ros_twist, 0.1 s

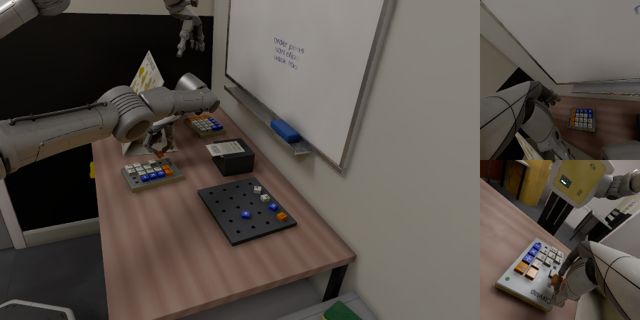R 626 71 821, -4 -1 -100, -98 17 4, 5, tips 17 36 123, 19 67 124, 7 48 71, -10 45 64. L 799 163 1113, 0 0 -100, -87 -50 0, 104, tips 9 10 133, 25 -112 135, 6 -113 135, -11 -113 131. Base. Camera 214 -817 1379, 56 65 -51, 79 -61 8

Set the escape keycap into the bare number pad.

right_twist: {linear: {x: 0.001, y: 0.001, z: -0.006}, angular: {x: 0.00, y: 0.00, z: 0.00}}
right_gripper: {position: 0.000}
right_thumb: {thumb_x: 0.000, thumb_y: 0.000, thumb_z: 0.000}
right_index: {index_x: 0.000, index_y: 0.000, index_z: 0.000}
right_middle: {middle_x: 0.000, middle_y: 0.000, middle_z: 0.000}
right_ring: {ring_x: 0.000, ring_y: 0.000, ring_z: 0.000}
left_twist: {linear: {x: 0.000, y: 0.000, z: 0.000}, angular: {x: 0.00, y: 0.00, z: 0.00}}
left_gripper: {position: 0.104}
left_thumb: {thumb_x: 0.000, thumb_y: 0.000, thumb_z: 0.000}
left_index: {index_x: 0.000, index_y: 0.000, index_z: 0.000}
left_middle: {middle_x: 0.000, middle_y: 0.000, middle_z: 0.000}
left_ring: {ring_x: 0.000, ring_y: 0.000, ring_z: 0.000}
cmd_vel: {linear: {x: 0.000, y: 0.000}, angular: {z: 0.00}}
